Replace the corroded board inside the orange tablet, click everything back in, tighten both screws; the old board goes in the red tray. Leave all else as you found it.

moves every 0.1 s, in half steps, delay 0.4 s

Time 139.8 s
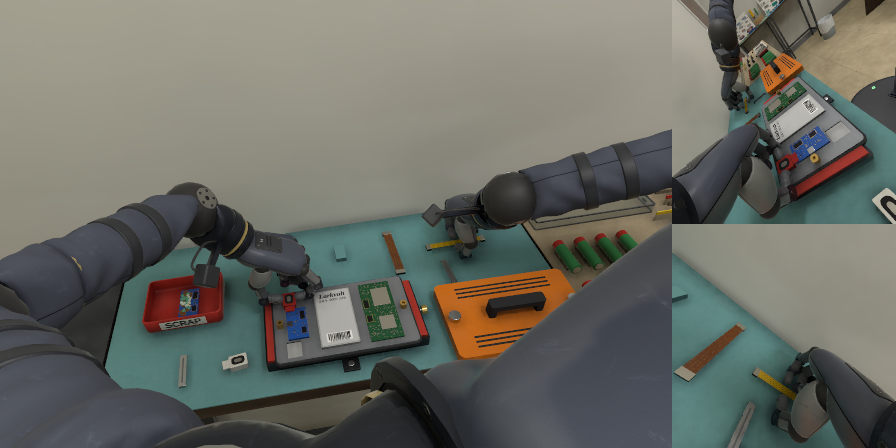C540 R545652412499600506483494598007t517531606i518563608m506543574r490540566l479539560e625578372 L473646379501600501401501486008t518469606i518438607m506455563r490457556l478459551e425572309

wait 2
Rt500500501
hold
L500496500
hold
Rt500504500i500496500 Lt500493497i501508496
Rt500505500i500495500 L500498500t500498499i500503499
Ri500495500 L500500500t500501500i500499500
Ri501495500 L500502500t500503500i500498500
Ri501495500 Lt500504501i500496499
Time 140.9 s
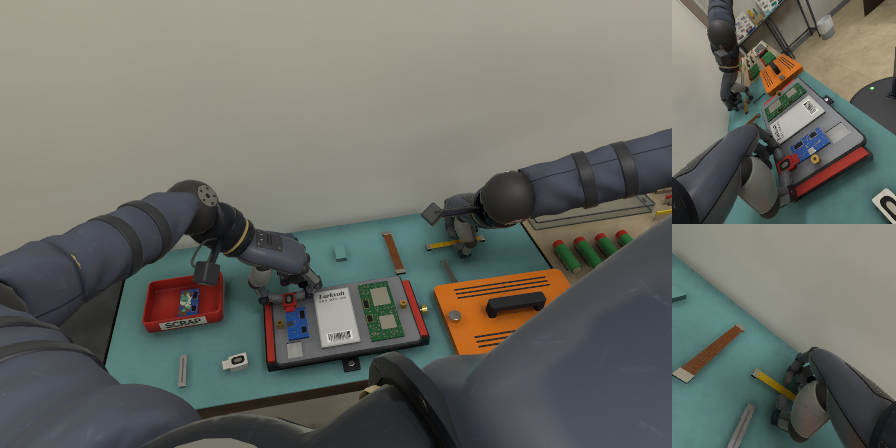C540 R545652412499600506483494598007t518531606i518563608m506543574r490540566l479539560e625578372 L473646379500600500401500486007t518469607i518439608m506455563r490457556l478459551e425571309

Rt500499500i500499500 Lt500504500i500496499
Rt500500499i500498499r500500499 L500500500t500502500i500496500m500501503r500501502l500501502
Rt500502498i500497498m500500497r500500497l500501498 L500488500t500500499m500501506r500504503l500501504
Rl501500497 L497474497500496500500i500499500r500501505l500501503e488476495
Rt501504499i501496498m500500497r500500497l501500497 L485468481500478500500m500500506r500501503l501502503e468468469
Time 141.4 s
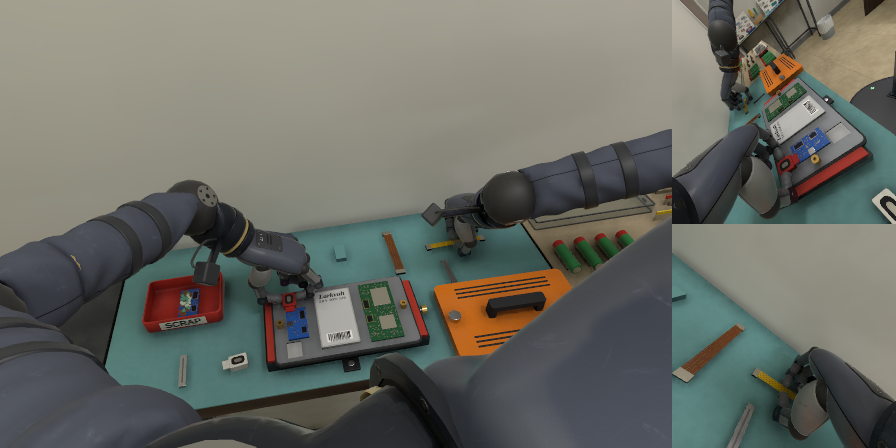C540 R545652412499600506483494598000t518535606i519557608m506543574r490540566l479539560e625578372 L474646379500600500401500486011t518472607i518436608m506455563r490457556l478459551e425571309

Rm500500497r500500497l500500498 L468470460500460500500m500500505r500500502l501502503
Rt500503499m500500497l500501498 L453482441500450500500m500501505r500499504l501501503
Rr500501498 L445492433500446500500r500499504
R500496500m500500498l500501499 L444500429500446498500r500500502l500500502
R500490500 L447500432500448498500r500501501
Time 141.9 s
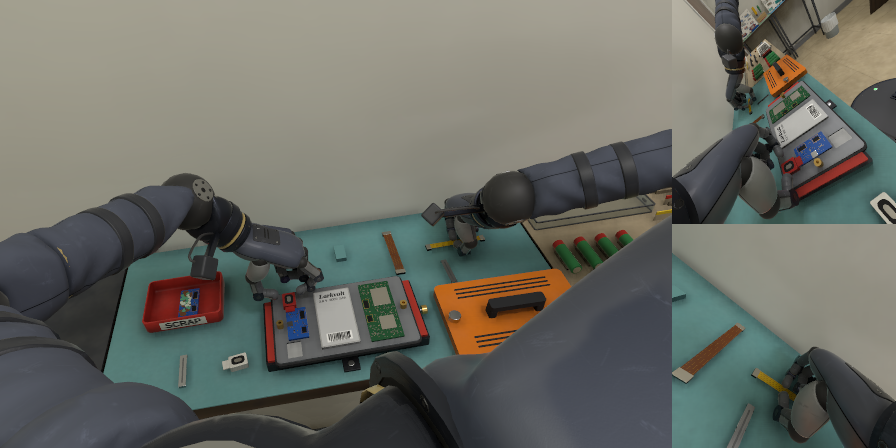C540 R545652412499600506483494598000t518535605i519556607m507543571r490540563l479539557e625578372 L472642377500600500402500479014t518473607i518432608m506456569r490459561l478460555e421567306

R500486500 L456500445500448500500r500501501e478472423
R500482500i500497499 L467498458498452500500e487474444
R490466492t501503499 L484498477500470500500r500500501e492482467
R477450481 L496502493500488500500e497496488
R456452463498500500500t500503499e473488517
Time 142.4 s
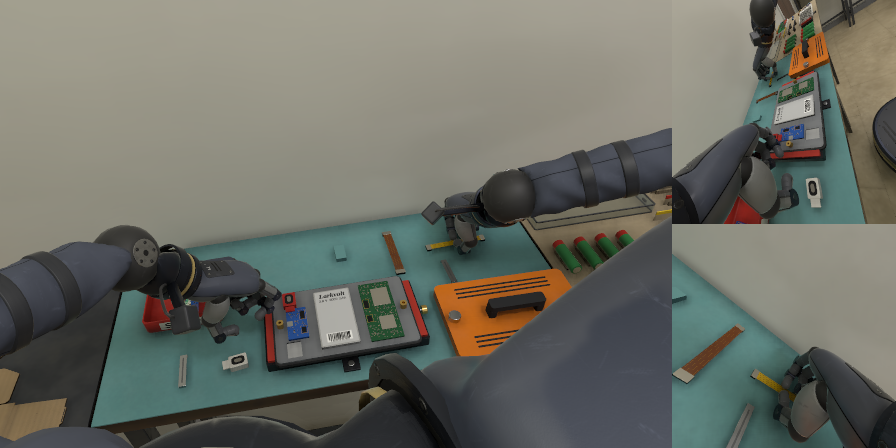C540 R545651412499600506483494598000t518536605i519554607m507543567r490541560l478540555e625577372 L459639360500600501423501436014t518473606i518432608m506457574r490459564l478462559e409560280

R439464449e453496519
R428482439e436514517
R426492438e428520515
R425500436498500499500e421522513
R425500436e417522507
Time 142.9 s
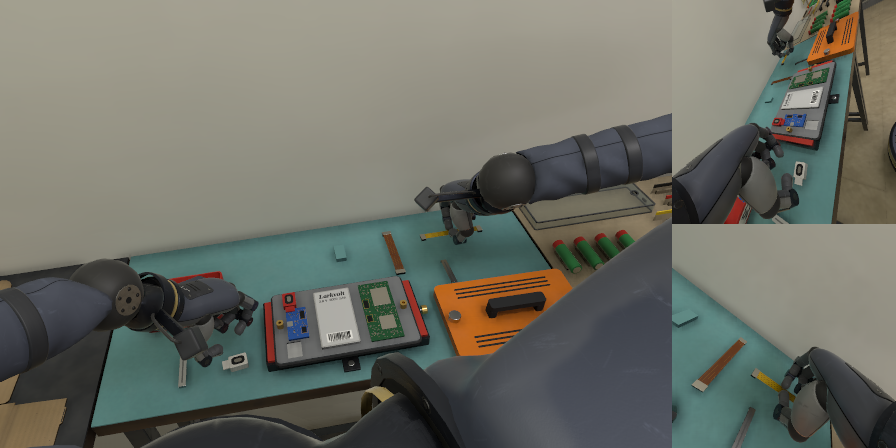C540 R540642408499600506484494598000t518536605i519554607m507543567r490541560l478540555e623574374 L455639355500600501440501420014t518473606i518432608m506457574r490460566l478462559e407557272

R425500436498502500500e416524501
R425500436498502500500e413524498
R425500436e412522492
R425500436e410520486
R427500437e413520482
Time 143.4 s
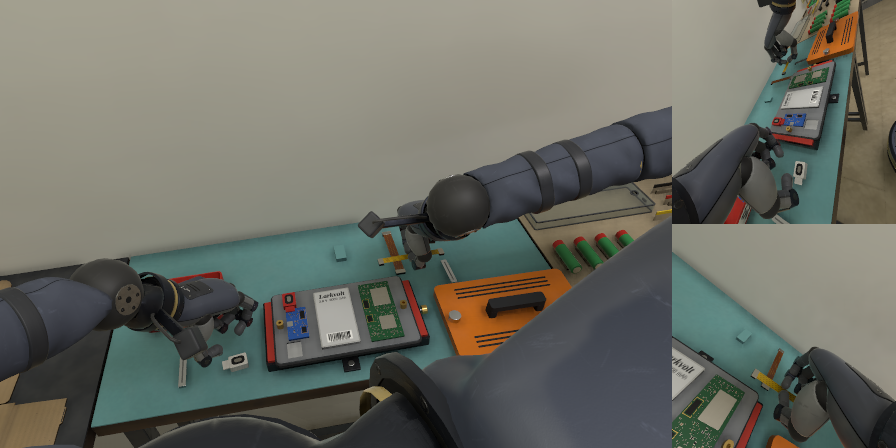C540 R520639391499600504483496599000t517536605i519554607m507543567r490541560l478540555e604579378 L455639355500600501440500420014t518473606i518432608m506457574r490460566l478462559e407556272

R432504440498500499500e416520477
R448514453e437518478
R466522471e460516481
R485518487e483510490
R497508497
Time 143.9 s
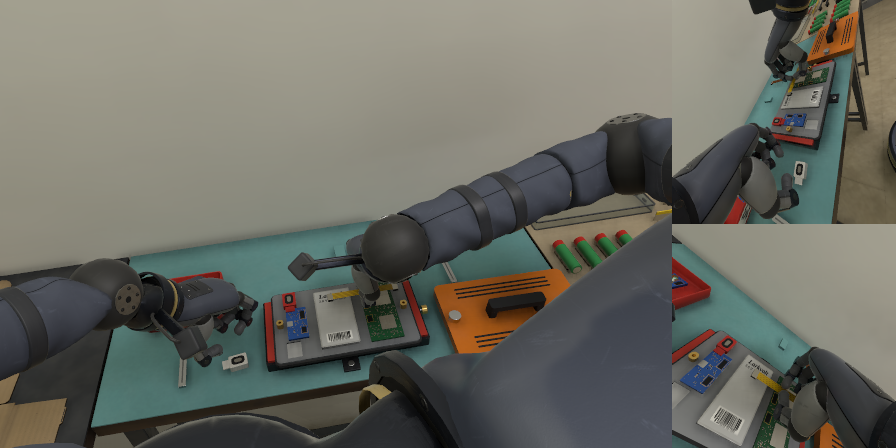C540 R501639374499600503484496599000t517536605i519554607m507543567r490541560l478540555e581585375 L455639354500600500440500420014t518473606i518432608m506457574r490460566l478462559e407556272

L500500500
hold
hold
hold
R500500500
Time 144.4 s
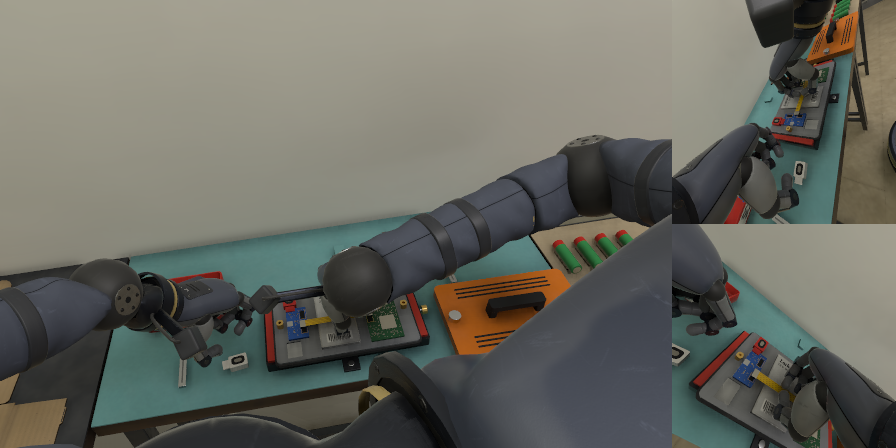C540 R492643366500600502484498599000t517536605i519554607m507543567r490541560l478540555e571588371 L455639354500600501440500420014t518473606i518432608m506457574r490460566l478462559e407556272

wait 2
R500504498502502500500
R501506496502504501500
R501508498
R500508500
R500510500
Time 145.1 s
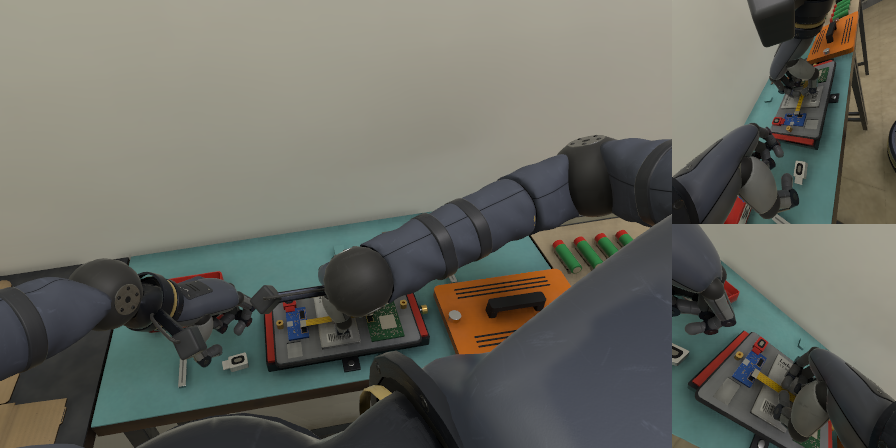C540 R492643366500600503484497599000t517536605i519554607m507543567r490541560l478540555e571588371 L454639354500600500440500420014t518473606i518432608m506457574r490460566l478462559e407556272

R500510500
R500514500
R502520500500500498500
R502524500
R500528500
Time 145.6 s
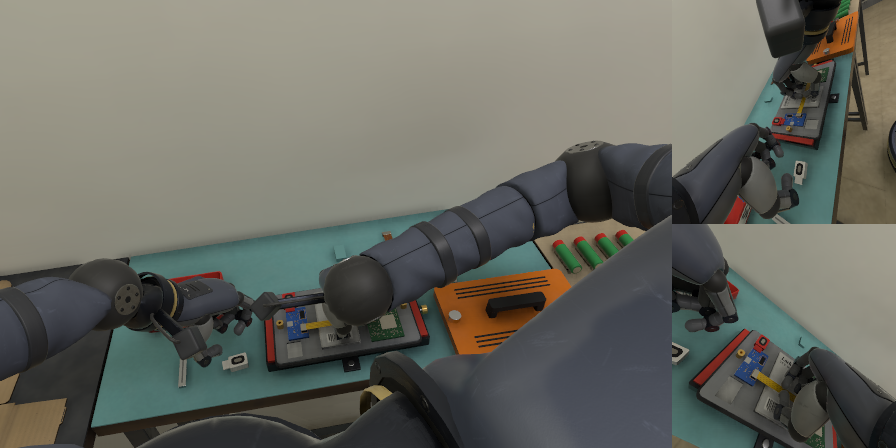C540 R492645366499600504486496599000t517537605i519554607m507543567r490541560l478540555e571589370 L454639354500600501440500420014t518473606i518432608m506457574r490460566l478462559e407556272

R500526500
R500524500
R500514500
R500502500
R500498500 L499500502
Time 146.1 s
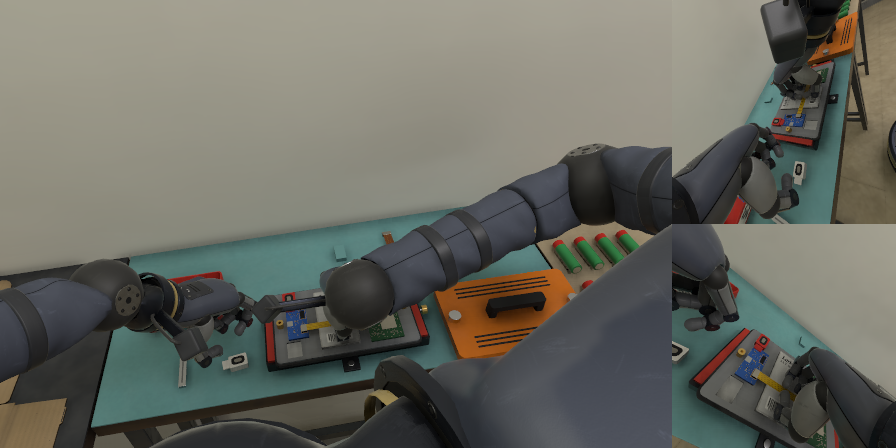C540 R492646366499600505486495599000t517536604i519554606m507543567r490541560l478540555e571590370 L455639354500600501440500420014t518473606i518432608m506457574r490460566l478462559e407556272

R500496500
R500496500
hold
hold
hold
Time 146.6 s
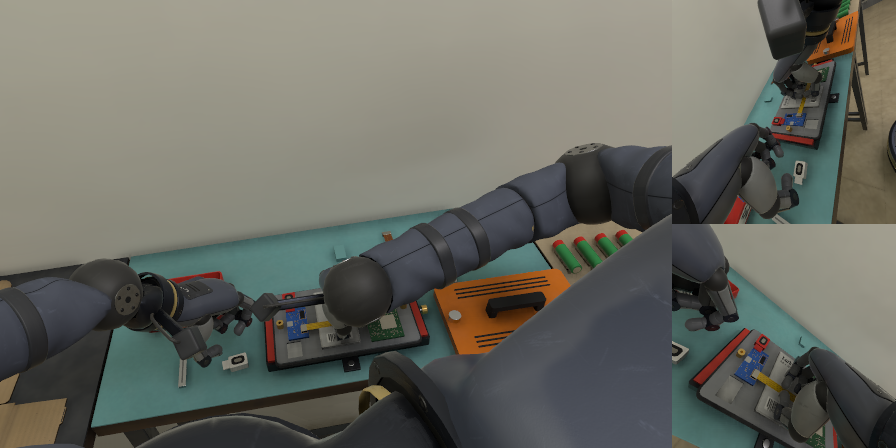C540 R492645366500600504486496599000t517536605i519554607m507543567r490541560l478540555e571590370 L454639355500600500440500420014t518473606i518432608m506457574r490460566l478462559e407557272

hold
R501500498m500501501 Lt499501500
Rt501500500i500502499m500500502r500500502l500500502
R501502496t500497501i499506500m500501504r500499505l500499504
R501502496t500495501i499507500m500501504
Ri499507501m499501503r500500502l501499503
R500500500t500496501m499500502r500500502
R500488500i500501500m500500502e497488507
R503474503500496500500
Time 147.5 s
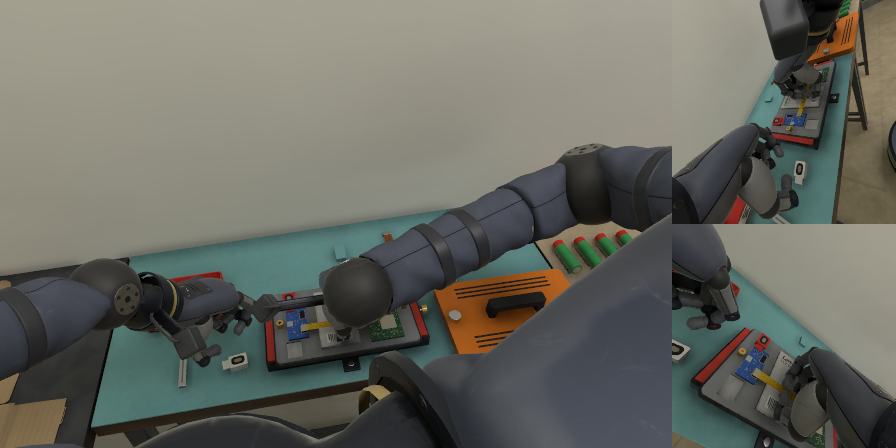C540 R492645365500600504486496599000t517536606i518557607m507544570r490540564l478540557e571590370 L454639354500600501440500420014t517474606i518432608m506457574r490460566l478462559e407556272

R514470523502470500500m500499501
R528476547502446500500t500501500m500499501 L500500500500496500500
R534486558500440502500 L504506501498478500500e500514492
R534494558499448502500 L506514501498458500500e502536483
R532500556500452500500 L504516499500446500500e503546477
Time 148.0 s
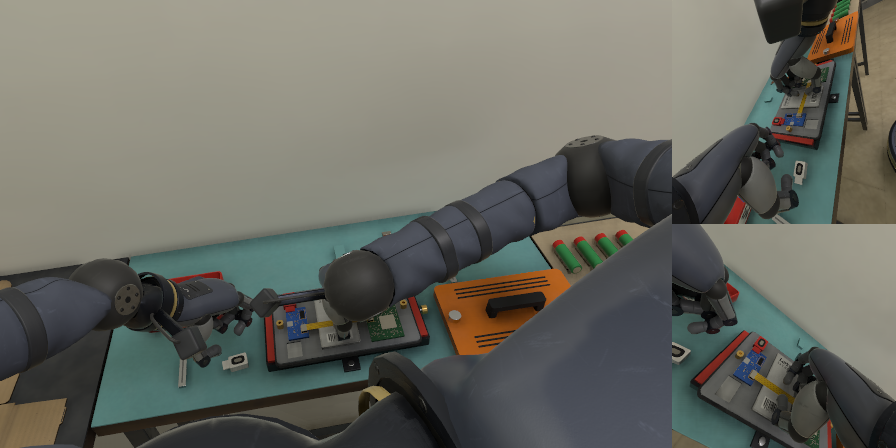C540 R493642366500600504482496598007t517531607i518562608m506544573r490540566l479539560e571588371 L454639354500600500440500420014t517474606i518432608m506457574r490460566l478462559e407557272

R536500563500444500500e586452515 L501522498500436500500e507562476
R542500572500436500500e589442512 L500528500502426500500e516572488
R545500578500436502500e574438507 L500526502502422500500
R544502574499438502500e549432507 L503518503502424501500
R536502565499446502500 L500510502500440502500
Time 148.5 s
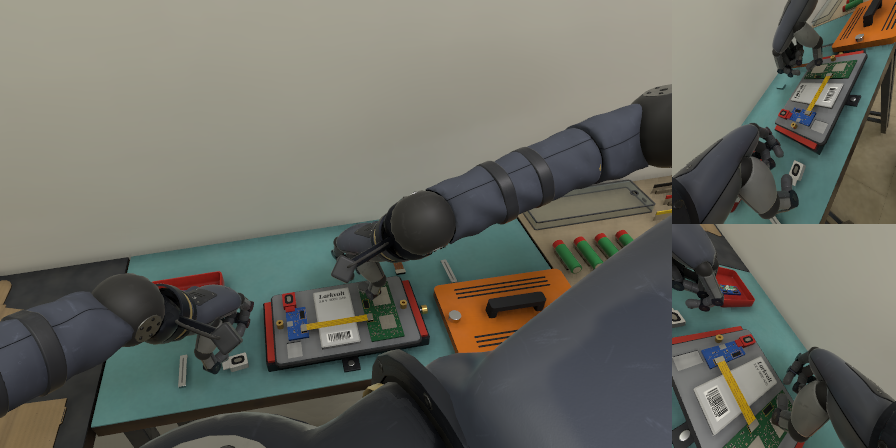C540 R501640381498600504437496578006t517532607i518562608m506543574r490540566l479539560e593577379 L455642354500600499467499405014t517474606i518432608m506457574r490460566l478462559e407563269

R524506550499458502500 L500506500500470500500
R517510537500468502500 L498502500500492500500
R516514531502472501500
R516514531502472500500
R517520527500466500500e514568489 L502500500
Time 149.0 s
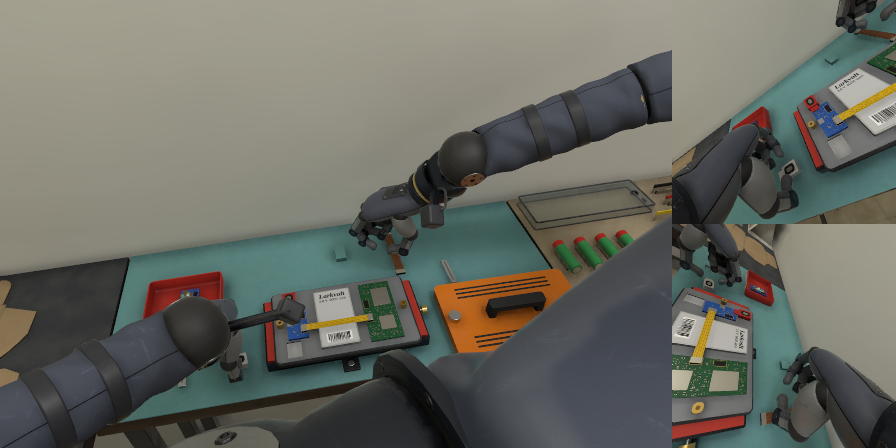C540 R511640399496600502406496534006t517532607i518562608m506543574r490540566l479539560e608561382 L455647355500600500528500404014t517474606i518432608m506457574r490460566l478462559e411577270

R511528520498456500500e508594482
R510534514500450500500e489594480
R504522507500462502500
hold
hold
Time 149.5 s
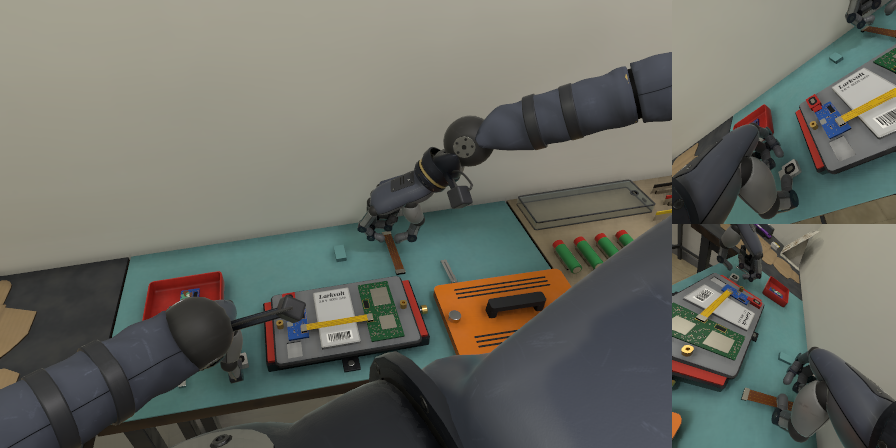C540 R515644407495600500400495505006t517532607i518562608m506543574r490540566l479539560e608562381 L455647355500600500529500404014t517474606i518432608m506457574r490460566l478462559e411578270

hold
hold
hold
R500512500500498500500t500498500i499502500 L500512500
R500522500 L501522498
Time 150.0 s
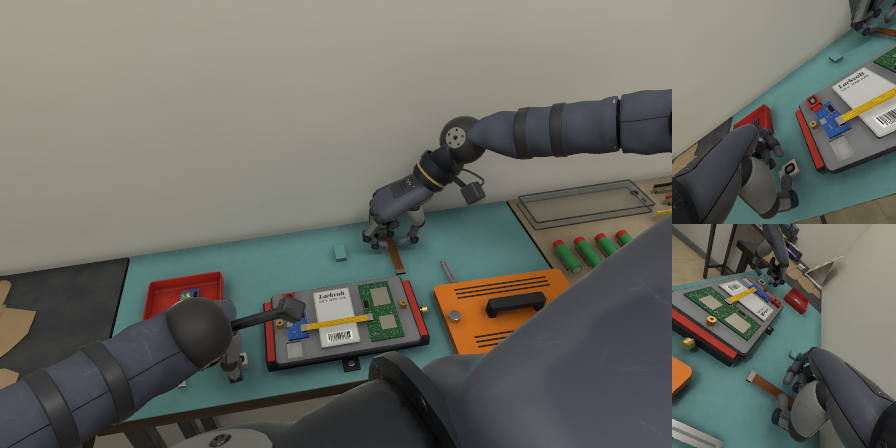C540 R516648408494600499401494484006t517532607i518562608m506543574r490540566l479539560e606575379 L455647354500600500529500404014t517474606i518432608m506457574r490460566l478462559e411578270

R500520498i500502500 L501520498
R500512500 L502512500
R502506500
hold
hold
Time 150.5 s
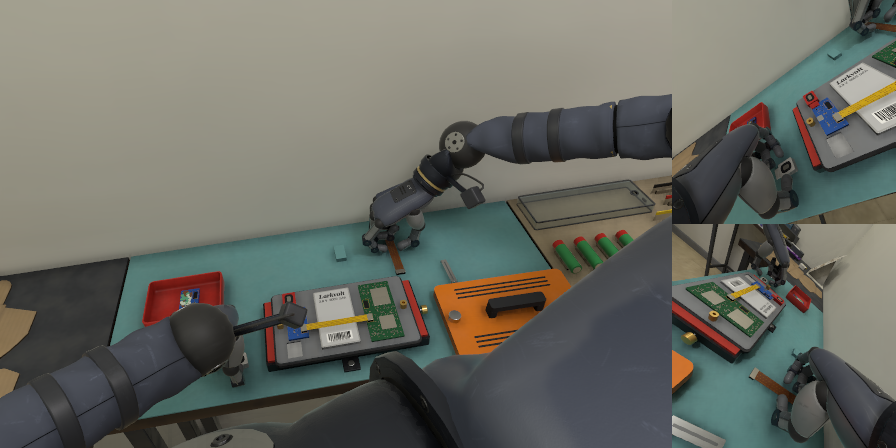C540 R516651408494600499402494483008t517530607i518564608m506543574r490540566l479539560e606577378 L455650354500600500529500404014t517474606i518432608m506457574r490460566l478462559e412579270

Rt501499500
Lt501496500i500504500
Lt501495500i500505500
L500502500i500505500
Rt501499501 Li500505500
Rt501498501 Lt499502500i500503500
Lt500500499i501503498
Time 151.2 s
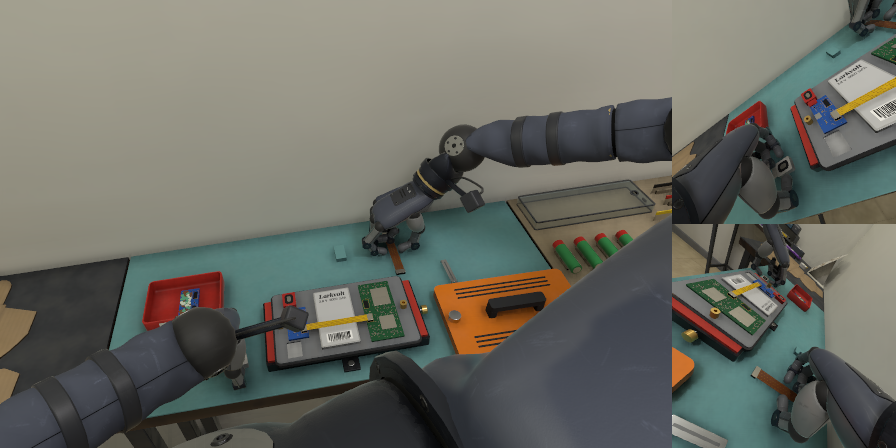C540 R516652408494600499402494483008t517530606i518564608m506543574r490540566l479539560e605578378 L455651354500600500529500404013t517474607i518433608m506457574r490460566l478462559e412580271

L500500498t500495497i501506496m500500497r500500497l501499498
Lt501491496i502508495l501499497
Li501507497m500500497r500500497
Rt501499502 Lt501491497i502510496m500500497r500500497l501500498
Lm500500497r500500497l501500498
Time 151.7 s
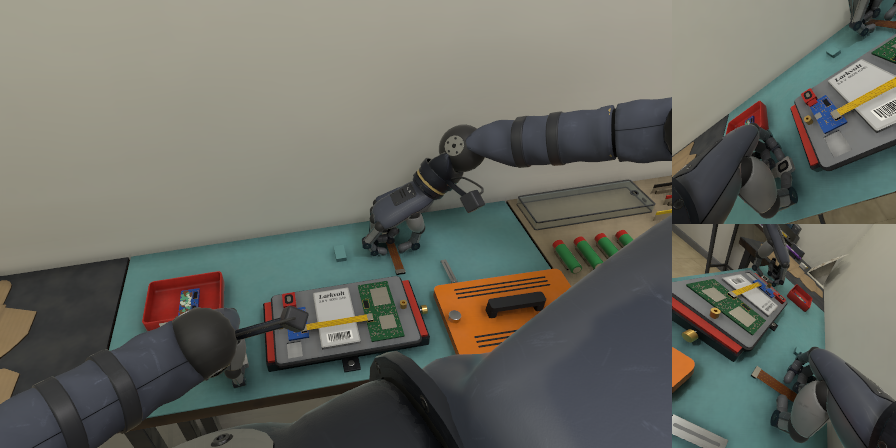C540 R516652408494600499402494483009t517530606i518564608m506543574r490540566l479539560e605578378 L455651354500600500529500404008t517471606i518439608m506457574r490460566l478462559e412580271

Lm500500497r500500497l500500498
L500498500
L500494500m500500497r500499497l500500498
L500488502
Rt500498501 L500486502m500500497l500499498
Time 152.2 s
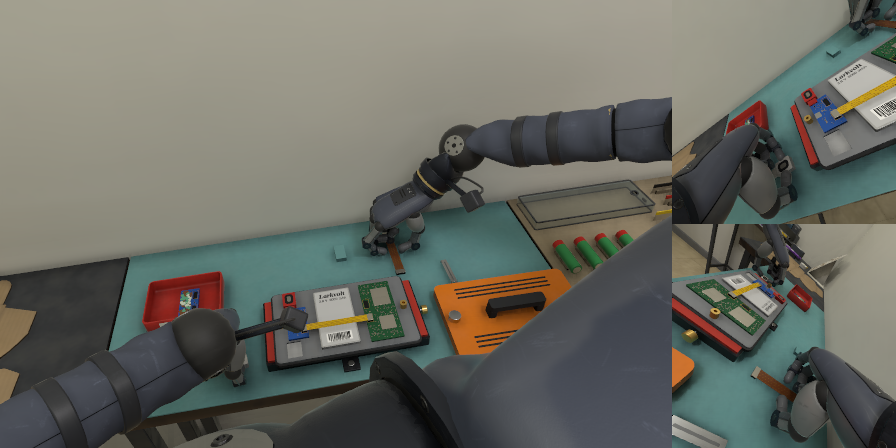C540 R516652408494600499402494483009t518530607i518564608m506543574r490540566l479539560e605578378 L455651354500600500529500404006t518469606i519439608m506457569r490460561l479461555e412580270

L500484500500504502500m500499498r499499498
L504478499500530500500
L508470500498558500500
Rt500498501 L519466502500574500500m500499499r500499499l500499499
L532466505500580500500
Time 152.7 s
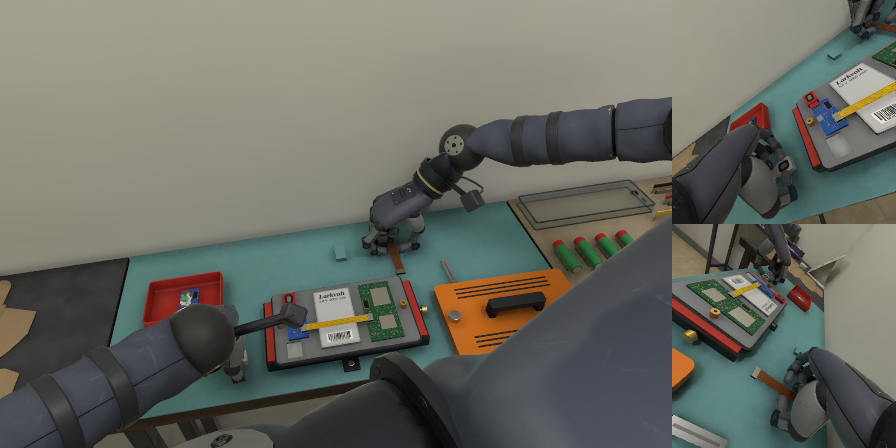C540 R516652408494600499402494483009t518530607i518564608m506543574r490540566l479539560e605578378 L455649354500600500529500404006t518469607i519439608m506457565r490459557l479460552e412579270

L542472504500582500500
L551480506500582498500
L553492506500582498500
L553498508500582498500
L551506506500582498500
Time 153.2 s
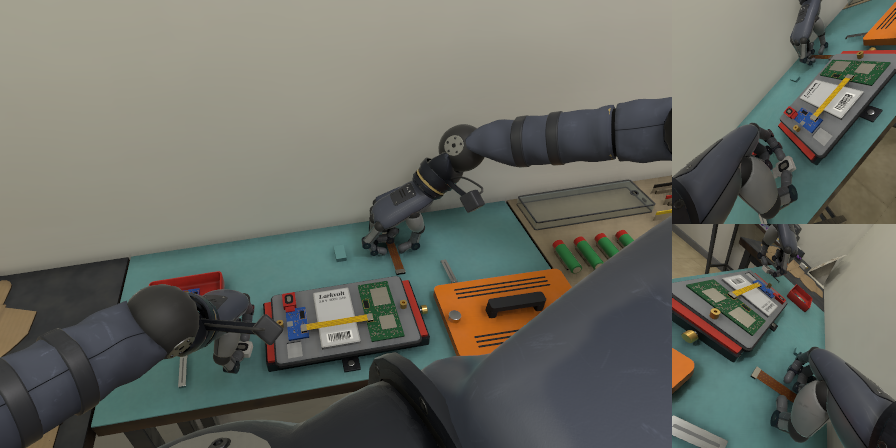C540 R516652408494600499402494483009t517530607i518564608m506543574r490540566l479539560e605578378 L459642354499600500479500402007t518469607i519439608m506455563r490457556l478459551e409570268

L544512504500582498500e522514565
Rt501498500 L531518503501576498500e525520560
L519520502502564500500
L508516500500538500500
hold
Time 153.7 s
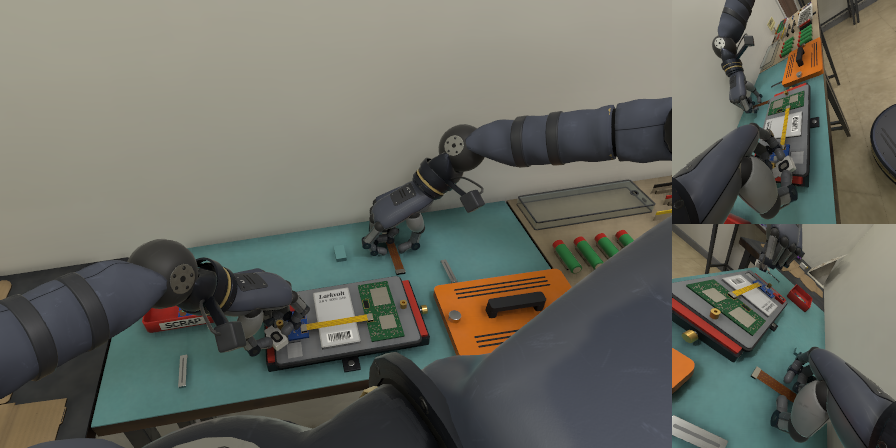C540 R516652408494600499402494483009t517530606i518564608m506543574r490540566l479539560e605578378 L472640356500600500418499443007t518469607i519439608m506455563r490457556l478459551e410567281

hold
L500500500
Rt500499502
hold
hold
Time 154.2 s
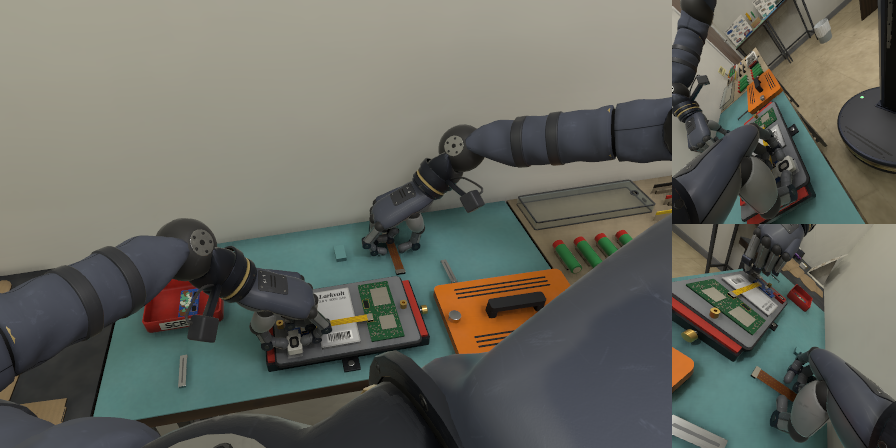C540 R516652408494600499402494483009t518529606i518564608m506543574r490540566l479539560e605578378 L477644356500600500401500485007t518469607i519439608m506455563r490457556l478459551e415571291

Rt500499501 L498504500500504500500
L498508499500506500500
L500508500
L500508500
L500510500
L500512500
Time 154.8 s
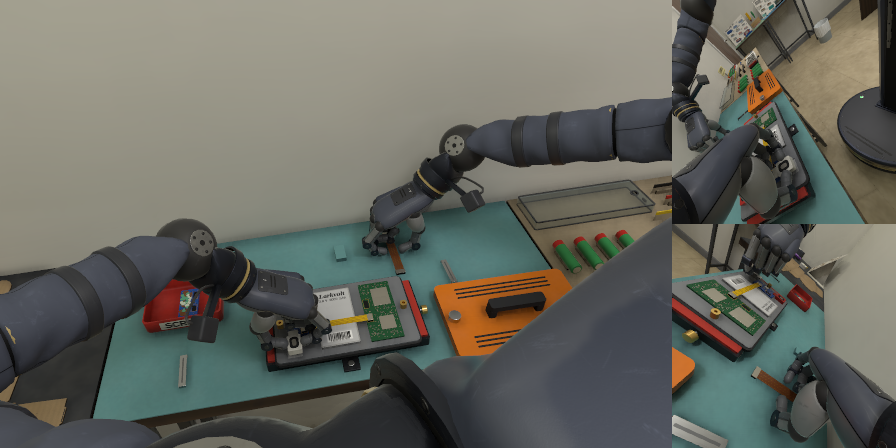C540 R516652408494600499402494483009t518530607i518564608m506543574r490540566l479539560e605578378 L477644356500600500401500486007t518469607i519439608m506455563r490457556l478459551e415571292

L500516500
L500522500
L500526500
L500528500
hold
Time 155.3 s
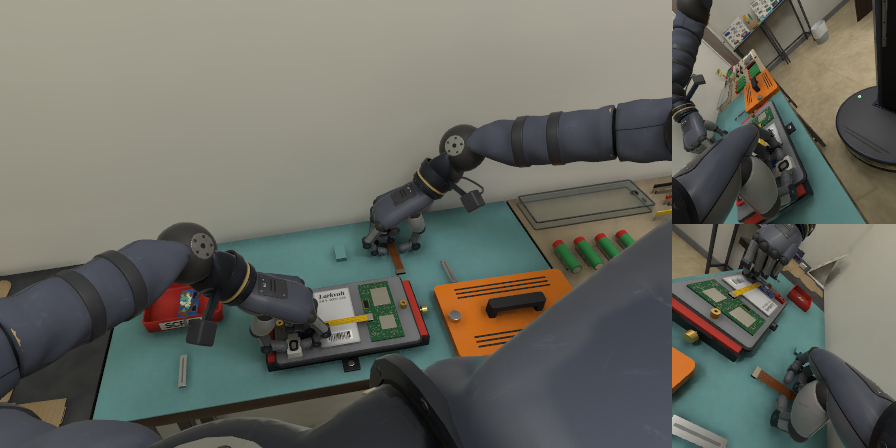C540 R516652408494600499402494483009t518530607i518564608m506543574r490540566l479539560e605578378 L477646356500600500401500487007t519469606i519439608m506455563r490457556l478459551e415572292

L500526500
L500514500
Rt500500499 L500504500
L500498500
Rt499500500 L500494500
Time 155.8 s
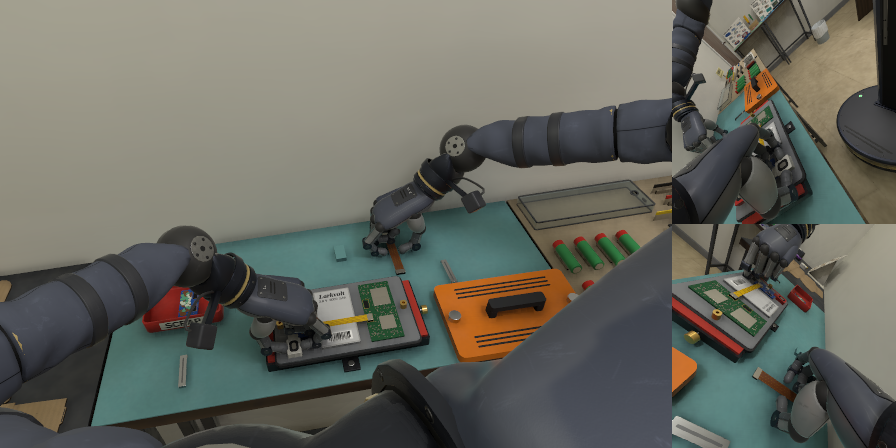C540 R516652408494600499402494483009t517529607i518564608m506543574r490540566l479539560e605578378 L477646356501600501401501487007t519469606i519438607m506455563r490457556l478459551e416573292

hold
Rt499500501
hold
hold
Rt499500500
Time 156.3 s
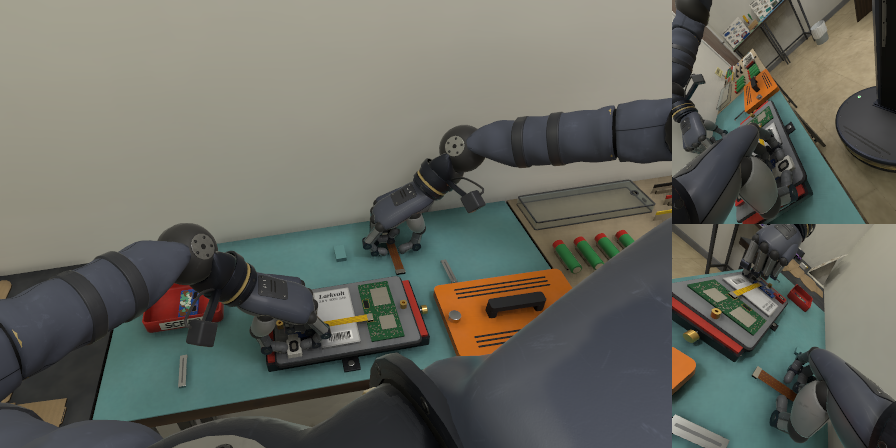C540 R516652408494600499402494483009t518529606i518564608m506543574r490540566l479539560e606578378 L477646356500600500401500487007t519469607i519439608m506455563r490457556l478459551e415573292

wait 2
Rt499504500i500495500 L500500500t500496498i501505497
L500502500t500500499i500501500
R498502500t500504500i500495500 Lt500502500i500498500
Ri501495500 L500504500t500503501i500497500
R500502500t500497501i500499500 Lt500504501i500496499
Rt501501499i501497498m500500499r500500499l500500499 L500500500t500504500i500496500
Rm500500497r500500497l500500498 L500488500i499496500
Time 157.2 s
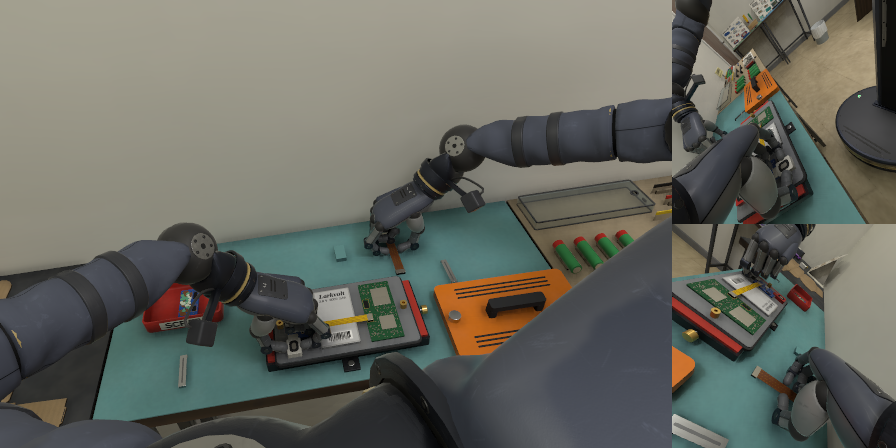C540 R516652408494600499402494483005t517532606i518561608m506543574r490540566l479539560e605578378 L477646356500600500401500487007t519469607i519439609m506455563r490457556l478459551e415573292

Rt501504499i501496499 L496474499i499497501e493482497
Rm500500497r500500497l500500498 L473466498500498498500t499499500i499499500m500501504r500500503l500501503e486474483
Rm500500498r500501498l500501498 L445468495m500501506r500501503
Ri500496498m500500498 L421482494501496498500m500500506r500502507l501502506
R500502500r499501499 L406496494501496496500m500500506r500501504
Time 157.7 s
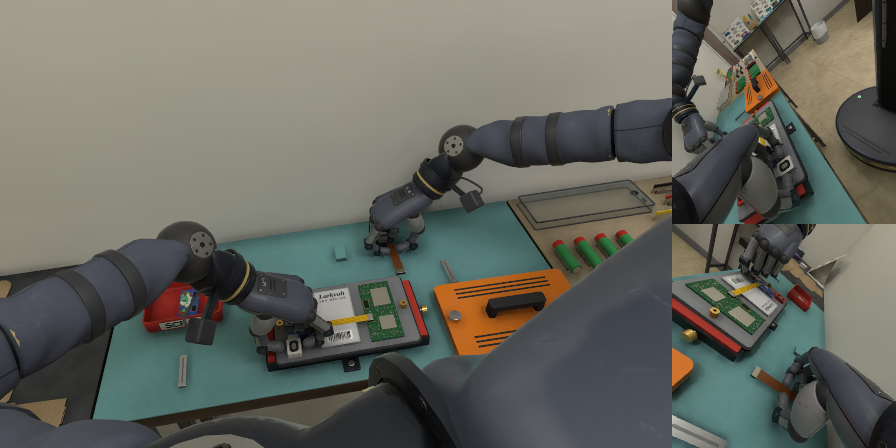C540 R516652408494600499402494483002t518533605i519558607m506543572r490540564l479539558e605578378 L477644356500600500401500487016t519475607i518433608m506455563r490457556l478459551e415572292

R502496500 L400500493499496496500m500500505l500500503
R502492500 L400502493500496498500m500501504r500500502l500500502
R500488500t500503499 L406516492500496498500t499500499e494500477
R498482499500504500500 L414530494501496498500i499501499m500500501r500500502e498504492
R494472493502522500500i501497499e518466508 L441536495501498498500r500500502l501500501
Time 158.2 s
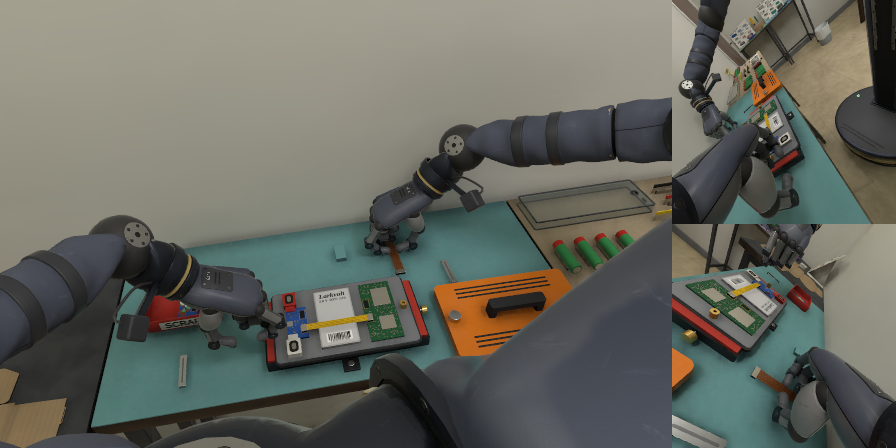C540 R516652408494600499402494483002t518534606i518558607m506543569r490541562l479540556e605578378 L459639355503600501401503484014t518474607i518432608m506456571r490459562l479461557e411568284

R491462488501542498500e524440513 L470538497500498498500
R487460480500548500500i500496499e514426515 L487530499
R483472471498542500500e503440512 L496516499500498500500r500501501
R480482466498538500500e496468507 L500504500
R475484465498536500500e500504500
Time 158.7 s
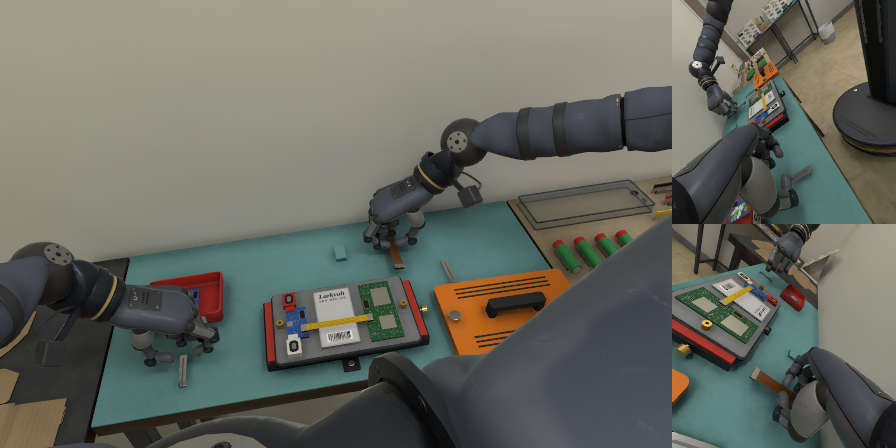C540 R515647408495600500400495494000t518535606i519557607m506543569r490541562l478540556e608574379 L438645353506600502402506481014t517473606i517433607m506457574r490459565l479461559e410569279

R473484463498540499500e502542491
R469492454500552498500e492576483
R460496444500562498500
R452498437500570500500
R447498432500576500500
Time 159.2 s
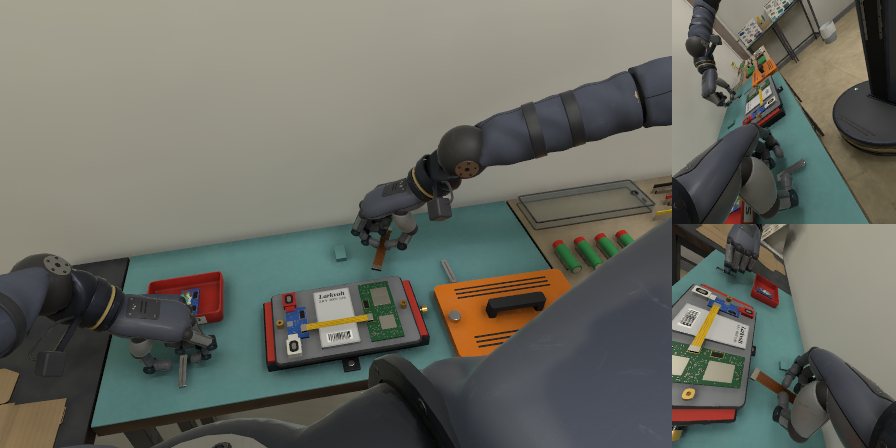C540 R510640400496600501405496531000t518534606i519556608m506543569r490541562l478540556e609563381 L437648353506600501402506480014t517473606i517433607m506457574r490460566l479461559e411571279

R446500429500578498500e387558482
R448504430500576498500e375548474
R460514446500570498500
R475524463500560498500
R490520482500536498500
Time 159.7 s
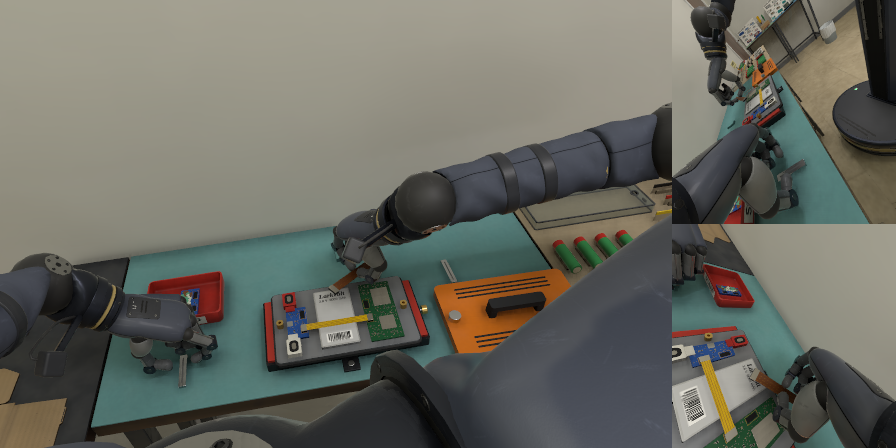C540 R499639384497600502440497580000t517534606i519556608m506543569r490541562l478540556e598582377 L437648353506600501402506480014t517473606i517433607m506457574r490460566l479461559e411571279

R497510495
R500502500500502498500
hold
hold
R500500500
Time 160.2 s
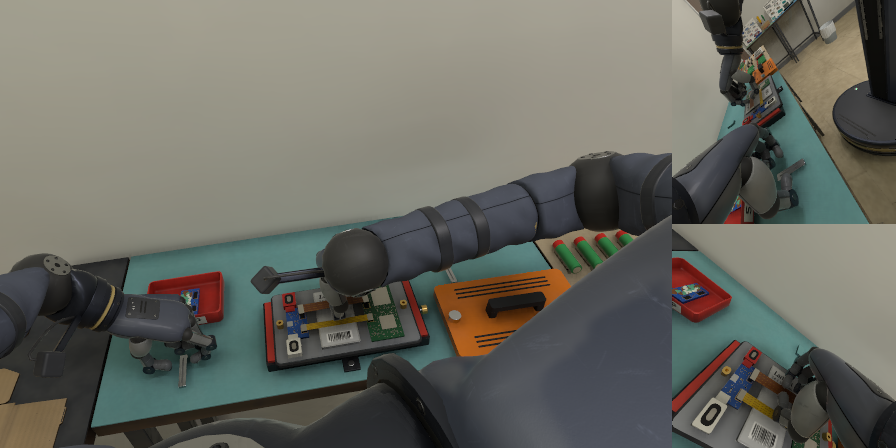C540 R491643373499600502485497599000t517534606i519556608m506543569r490541562l478540556e574593369 L437648353506600501402506480014t517473606i517433607m506457574r490460566l479461559e411571279

hold
hold
R502502500500504500500 L498510499500502500500t500498500
R501506498500506500500 L496520499500504500500t500497499i500503499m500500499r500500499
R500508498500504500500 L498520499t500497500i500503500m500500501r500499500
R500508498500502500500 L498512500t500499500i500502500m500500501
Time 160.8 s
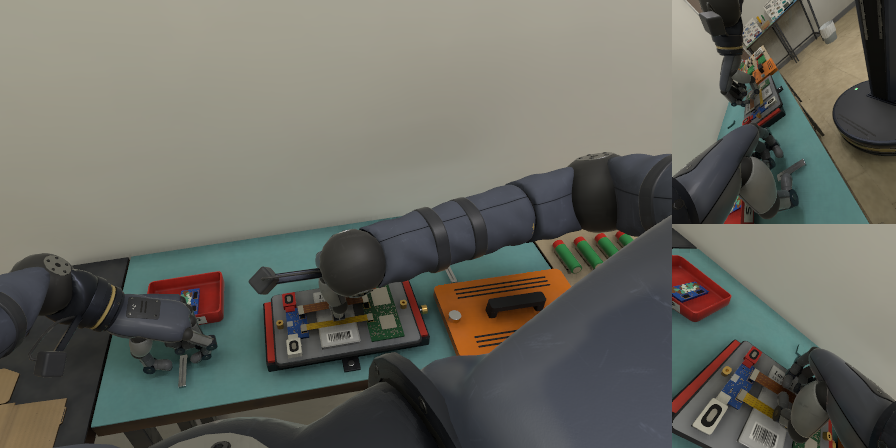C540 R491643373500600502485498599000t517534606i519556608m506543569r490541562l478540556e574593369 L437648353506600501402506480014t517473606i517433607m506457574r490460566l479461559e411571279

R500510498 L500506500t501496499i501504499m500500498r500500498l500500498
R500512500 Lt500501500i500501500m500499500r500501500l500500501
R500514500 Lt500498499i500504499m500500499r500500499l500500499
R500520500 Lt500500501i500500501m500500501r500500501l500500501
R500526500 Lt500498500i500502500
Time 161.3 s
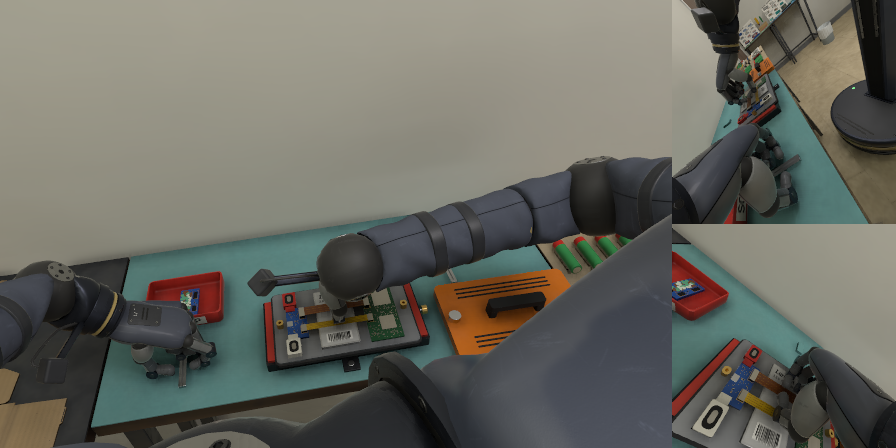C540 R491644373500600502488498599000t517534606i518556608m506543569r490541562l478540556e573594368 L436652353506600501402506482010t517471606i518435607m506457574r490459566l479461559e412573281

R500530502 Lt500500501i500499501m500500501
R500528502
R500526502
R500514502 Lt500501500
R500504502
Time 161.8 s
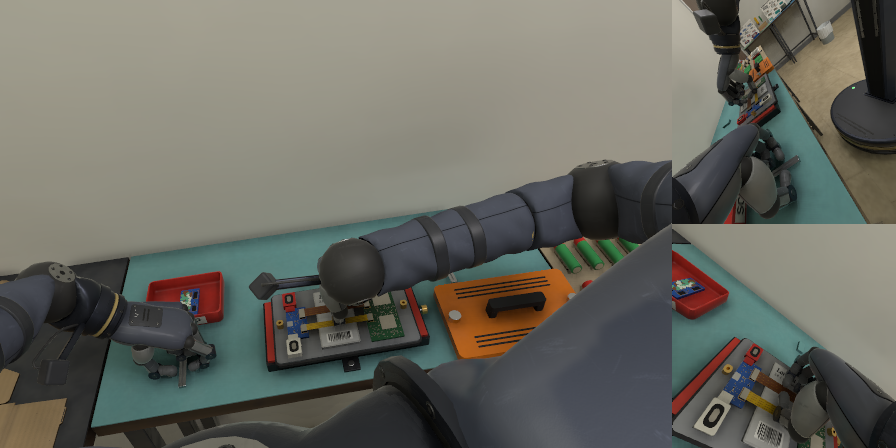C540 R492645373499600503488497599000t517535605i519557607m506543569r490541562l478540556e573594368 L437652353506600501402506482006t517469606i518438607m506457574r490460566l479461559e412573281

R500498502e499492504
R500496502
Lt500501501
hold
hold
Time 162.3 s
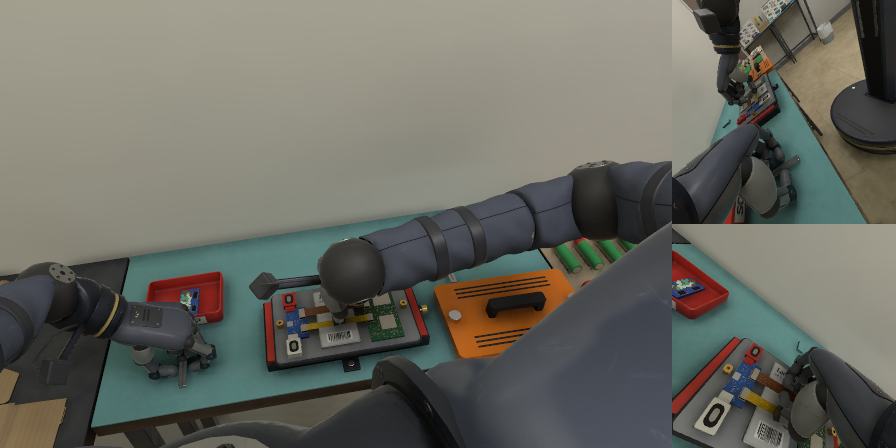C540 R492645373499600502488498599000t517535605i518557607m506543569r490541562l478540556e573595368 L436652353506600501402506482007t518469606i518437608m506457574r490460566l479461559e412573281

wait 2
R500500500 Lt500496500i500505500
R500502498t500501500i500501499m500500502r500500502l500500501 L500502500
R501504496t500498500i499505499r500499503l501499503 Lt500496500i501505500
Rt500497501i499506500m500500502 Lt500497500i501505500
Rt500495501i499506500m500500502r500500502l500499502 Li501505500
R500498498t500495502m500500502r500500502l500500501 Lt500502500i500501499
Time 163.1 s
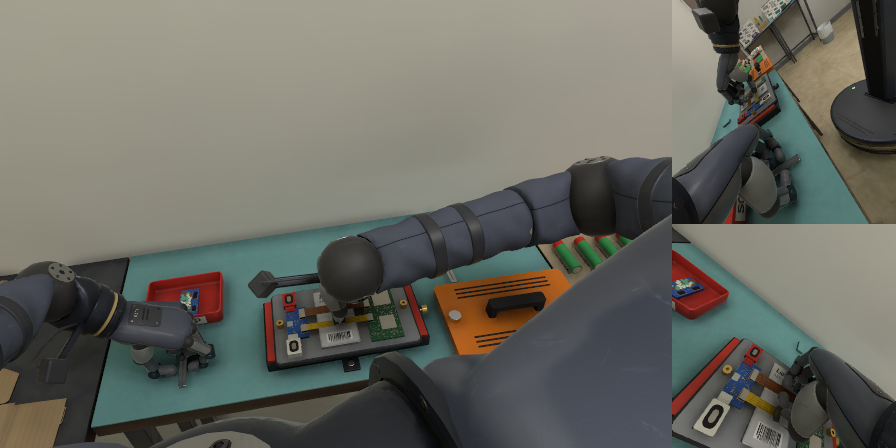C540 R492645373500600502488498599000t517534606i518556608m506543569r490541562l478540556e573594368 L436652353506600501402506482004t518467606i518440608m506457574r490460566l479461559e412573281

R500488498t501495501m500500502 Lt500499498i500503497m500500499r500500499l500500499
R504476501500494500500m500500502 Li500503498m500500497r500499498l500500498
R528472514502470500500t500499500i500499500 Lt500497499r500500497l501500497
R554476528502444501500t499501500e605460543 Lm500500497r500500497l501499498
R577486539500428502500t499502500e641448540 Lr500500498l500499498
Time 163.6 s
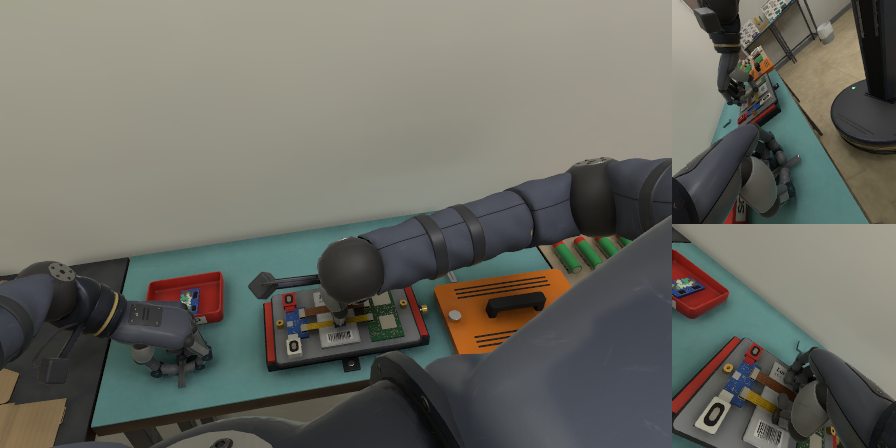C540 R492645372500600502488498599007t517531606i518564608m507543572r490540566l478539559e573594368 L436652353506600501402506482001t517466606i519444608m506456574r490460566l479461559e412573281

R588494543500424500500e656446525 L502500500m500500498
R593500544500426500500t500501500e654440509 L500496500t501497499i501504499r500499499
R590500542500426502500e643432497 L500490498
R591500544500424502500e623424489 L500486498t501496499
R588500543499428502500e592410490 L500484500
